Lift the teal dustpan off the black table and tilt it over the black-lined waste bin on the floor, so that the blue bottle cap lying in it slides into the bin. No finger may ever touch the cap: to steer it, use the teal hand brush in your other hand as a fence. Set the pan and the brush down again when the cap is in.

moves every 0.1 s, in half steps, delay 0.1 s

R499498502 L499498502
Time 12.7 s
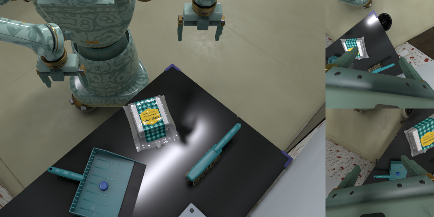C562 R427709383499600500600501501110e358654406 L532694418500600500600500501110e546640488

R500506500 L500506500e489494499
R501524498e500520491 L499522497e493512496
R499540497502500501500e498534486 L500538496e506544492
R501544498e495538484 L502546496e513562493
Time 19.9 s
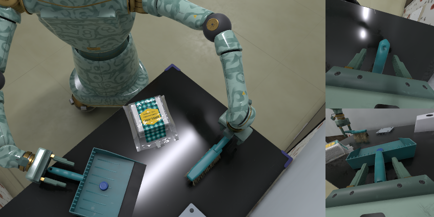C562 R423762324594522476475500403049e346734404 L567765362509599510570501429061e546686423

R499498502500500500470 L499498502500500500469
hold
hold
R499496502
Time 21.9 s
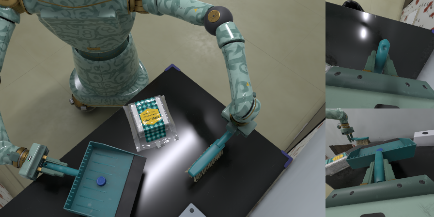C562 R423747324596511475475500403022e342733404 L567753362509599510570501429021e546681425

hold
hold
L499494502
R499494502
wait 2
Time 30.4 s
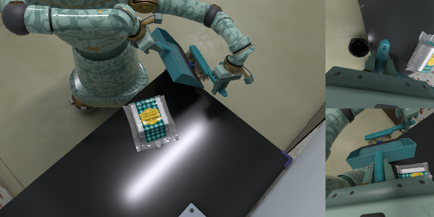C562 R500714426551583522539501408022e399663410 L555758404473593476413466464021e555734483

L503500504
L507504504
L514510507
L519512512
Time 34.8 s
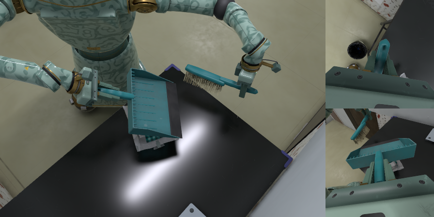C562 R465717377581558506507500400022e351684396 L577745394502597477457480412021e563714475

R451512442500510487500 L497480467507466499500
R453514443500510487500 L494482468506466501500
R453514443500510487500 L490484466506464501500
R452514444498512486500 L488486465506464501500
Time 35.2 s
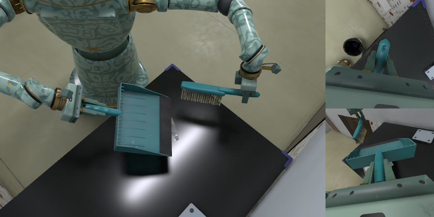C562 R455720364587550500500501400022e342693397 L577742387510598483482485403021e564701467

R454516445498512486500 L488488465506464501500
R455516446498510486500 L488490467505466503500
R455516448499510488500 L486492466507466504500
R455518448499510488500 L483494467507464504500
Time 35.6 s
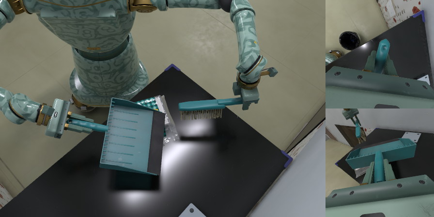C562 R445724351591541493492500400022e336703399 L575740379514599491510490401021e562687457

R455518448497510487500 L483496467505464503500
R455518451497510487500 L483498467505464503500
R457518452497510487500 L483502467504464504500
R457522452497508487500 L482504469504464504500
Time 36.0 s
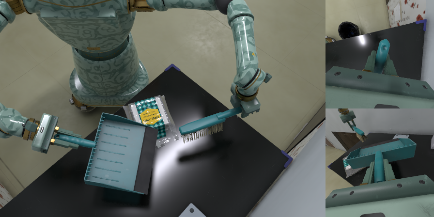C562 R436728340593534486484500401022e334711401 L572740372514599500537495407021e556678444

R457528452497508487500 L482510469504464504500
R461540453498508490500 L481522470504466504500
R463554457498508490500 L482536473504468504500
R472568470497508492500 L488550480503476504500
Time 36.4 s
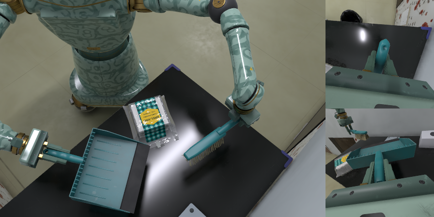C562 R427735329594527480479501402022e336719402 L569743365512599508561499421021e549675431

R482576482 L492558489501486503500
R492568494499502497500 L497556496
R497560501 L498552499496498503500
R498554504 L499546502
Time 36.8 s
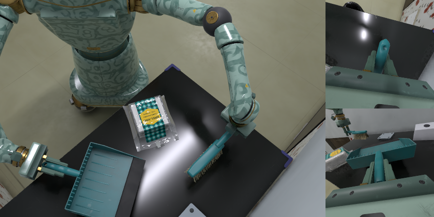C562 R423750324594524476476500403022e341728403 L567755362509599512570502429021e545681423

R499544502 L499538502
R501532503 L499528502
R501518503 L499518502
L499506502
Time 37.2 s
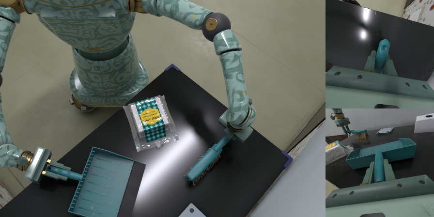C562 R422761324594524476475501403022e345732404 L567764361509599511571501429021e545685422

R499500502
hold
hold
R501498503500500500510 L501500503498500499510
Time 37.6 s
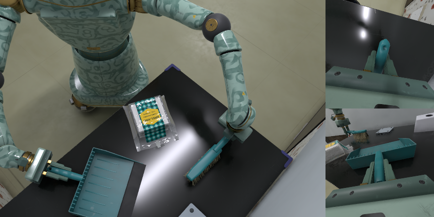C562 R422762324594522476475500403022e346733404 L567765361508599510570501429021e546686422

R501498503500500500505 L501500503498500499505
hold
hold
hold
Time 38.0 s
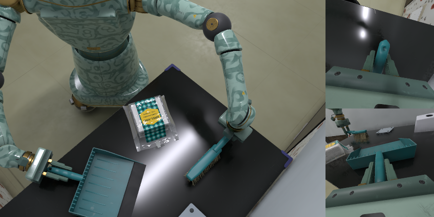C562 R423762324594522476475500403027e346733404 L567765362509599509570501429026e546686423

hold
R500498500500500500540 L500498500500500500540
R500498500500500500540 L500498500500500500540
R499498502500500500526 L499498502500500500540
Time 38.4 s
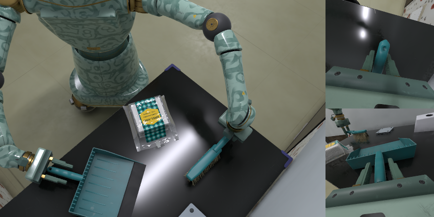C562 R422762324594522476475501403060e346733404 L567765362509599509570501429044e546686423

R499498502 L499498502500500500510
hold
R499490502 L500490500
R497480501 L500478500
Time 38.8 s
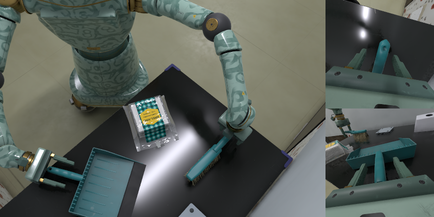C562 R422762324594523476475501403071e346733404 L567765362509599510570501429070e546686422

R493462501 L500456500
R489446504 L499438502
R484432505e458466499 L497422501
R481426506 L496414498
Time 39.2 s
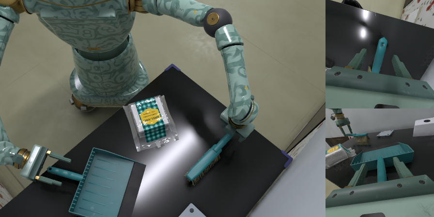C562 R421753324594523476475501403071e342731404 L567755361509599509571501429070e546682424

R482432504 L496418498
R484444505 L498430499
R488458505 L500450500
R494472504 L500468500
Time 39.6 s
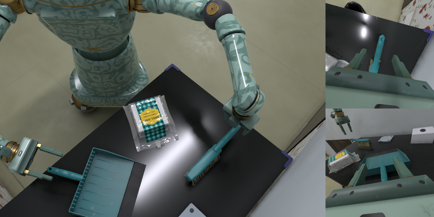C562 R417740325594523476475501403071e334723404 L567739361509599509571500429070e545675426

R497488501 L500486500
hold
L499498502
hold
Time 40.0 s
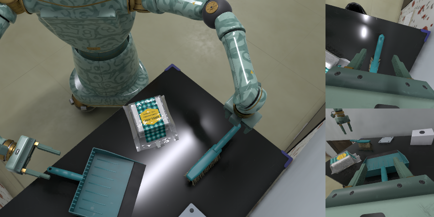C562 R417738325594523476475501403071e333722404 L567737361509599510571501429070e544674425

hold
hold
hold
hold
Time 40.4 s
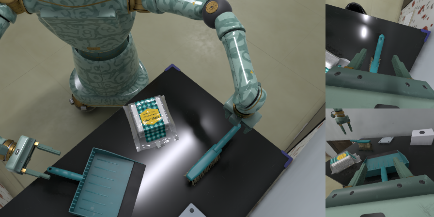C562 R417738325594523476475501403071e333722404 L566737361509599510571501429070e544674425

hold
hold
hold
hold
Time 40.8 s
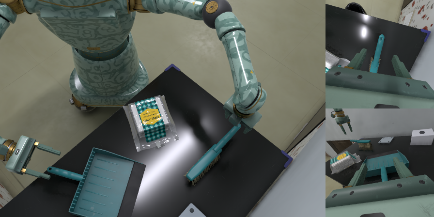C562 R417738325594523476475501403071e333722404 L566737361509599510571501429070e544674425

done
